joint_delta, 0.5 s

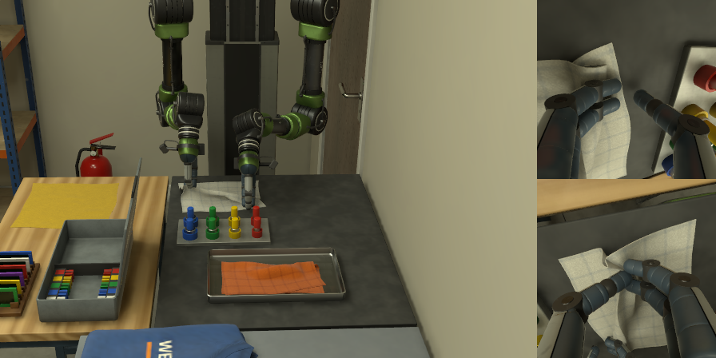R joints -13 -13 134 -11 -83 -166, 404 -166 865, -1 0 -100, -100 7 1, 0, tips 0 -3 140, 12 6 144, -12 3 145. L joints -39 -5 117 -34 -65 -142, 475 5 840, 30 -1 -96, 95 -4 30, 13, tips 0 16 145, 12 -14 146, -12 -14 146. Torso joints 577. Base. Camera 2284 -63 1868, -88 6 -46, 6 100 2

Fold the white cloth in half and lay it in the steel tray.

R500501499500499500500t500517491i500484491m500481490 L533544451525523478503t500500500i500498501m500497501 B500500500
